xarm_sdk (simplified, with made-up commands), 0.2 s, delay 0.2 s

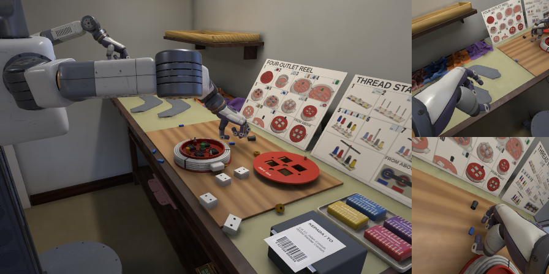R 634 -254 831, 3 -1 -100, 89 -45 4, 19, tips 17 23 107, 17 70 107, 6 44 75, -10 40 67, -21 39 60. L 422 360 1030, -10 -36 -93, -97 23 2, 27, tips 15 -14 124, 21 -77 125, 6 -34 76, -9 -32 67, -20 -34 61. Base. Camera 69 -959 1225, 49 78 -39, 85 -53 0
right.set_servo_cartesian([633.8, -253.7, 831.0, 178.0, -0.1, 63.4])
right.set_gripper_position(165)
right.move_thumb(17.0, 23.5, 106.7)
right.move_index(17.1, 70.4, 107.1)
right.move_middle(6.5, 43.7, 74.7)
right.move_ring(-10.0, 39.9, 66.5)
right.move_little(-21.1, 38.9, 59.8)
left.set_servo_cartesian([422.2, 359.9, 1030.2, 178.9, -21.9, -102.9])
left.set_gripper_position(239)
left.move_thumb(15.1, -13.6, 124.4)
left.move_index(21.4, -77.0, 124.8)
left.move_middle(5.6, -34.2, 76.3)
left.move_ring(-9.4, -32.5, 66.7)
left.move_little(-20.1, -34.1, 61.1)
base.move(0.0, 0.0, 0.0)

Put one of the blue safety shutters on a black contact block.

right.set_servo_cartesian([634.6, -243.5, 804.0, 178.0, -0.2, 62.9])
right.set_gripper_position(164)
right.move_thumb(17.4, 23.7, 106.2)
right.move_index(17.1, 70.5, 107.1)
right.move_middle(6.5, 43.7, 74.8)
right.move_little(-21.5, 38.9, 59.1)
left.set_servo_cartesian([422.1, 359.6, 1029.8, 178.9, -22.0, -102.9])
left.set_gripper_position(238)
left.move_thumb(15.3, -13.6, 124.4)
left.move_index(21.4, -76.8, 124.8)
left.move_middle(5.6, -33.9, 76.5)
left.move_ring(-8.9, -32.3, 67.2)
left.move_little(-18.8, -33.8, 61.7)
